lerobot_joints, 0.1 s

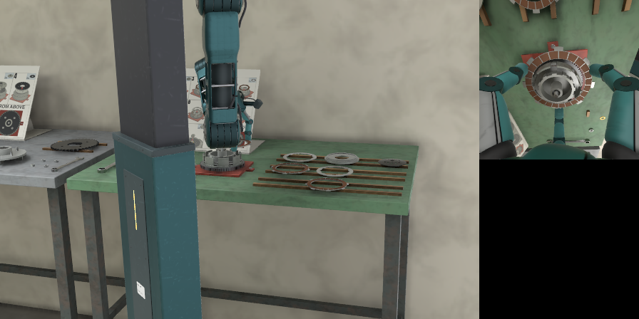R joints -68 -1 129 -36 -104 -135, 251 245 941, 1 -1 -100, -100 -9 -1, 107, tips 0 -63 153, 53 31 152, -53 30 152. Torso joints 743. Base. Camera -745 -1385 1404, 51 82 -26, 84 -54 -3
{"j1.pos": -67.6, "j2.pos": -0.6, "j3.pos": 128.9, "j4.pos": -36.5, "j5.pos": -103.8, "j6.pos": -134.7, "grip.pos": 73, "thumb_x.pos": 0.0, "thumb_y.pos": -63.3, "thumb_z.pos": 153.0, "index_x.pos": 53.3, "index_y.pos": 30.8, "index_z.pos": 152.2, "middle_x.pos": -52.7, "middle_y.pos": 30.4, "middle_z.pos": 152.5, "t1.pos": 743.4, "forward.pos": 0.0, "left.pos": 0.0, "turn_left.pos": 0.0}

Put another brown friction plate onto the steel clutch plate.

{"j1.pos": -71.5, "j2.pos": 1.6, "j3.pos": 125.8, "j4.pos": -36.1, "j5.pos": -103.1, "j6.pos": -133.4, "grip.pos": 62, "thumb_x.pos": 0.0, "thumb_y.pos": -55.3, "thumb_z.pos": 153.3, "index_x.pos": 38.4, "index_y.pos": 22.4, "index_z.pos": 152.2, "middle_x.pos": -38.2, "middle_y.pos": 21.7, "middle_z.pos": 152.4, "t1.pos": 743.4, "forward.pos": 0.1, "left.pos": 0.0, "turn_left.pos": 0.0}
